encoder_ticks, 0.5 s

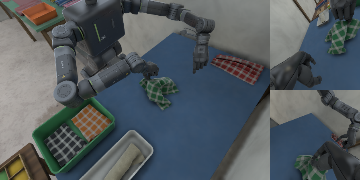R joints 77 36 -77 109 91 -62 -22, 398 -21 109, 0 -1 -100, 0 100 -1, 0, tips 15 37 125, 17 52 126, 6 45 64, -10 43 57, -22 41 52. L joints 70 42 -60 81 89 -68 -32, 564 188 107, 0 0 -100, -47 88 0, 27, tips 15 -17 124, 15 -76 125, 6 -43 74, -10 -40 66, -21 -39 60. Torso joints 271. Base. Camera 778 -454 740, -48 39 -79, 74 66 -12
2920,2462,1167,3289,3083,1340,1797,0,15,37,125,17,52,126,6,45,64,-10,43,57,-22,41,52,2842,2530,1363,2969,3065,1278,1685,27,15,-17,124,15,-76,125,6,-43,74,-10,-40,66,-21,-39,60,271,0,0,2048

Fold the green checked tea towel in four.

2848,2490,1102,3357,2958,1423,1863,0,16,48,122,18,42,122,6,45,64,-10,43,57,-21,40,53,2843,2531,1363,2970,3065,1277,1685,27,15,-18,124,15,-76,125,7,-43,75,-10,-40,66,-21,-39,60,271,0,0,2048
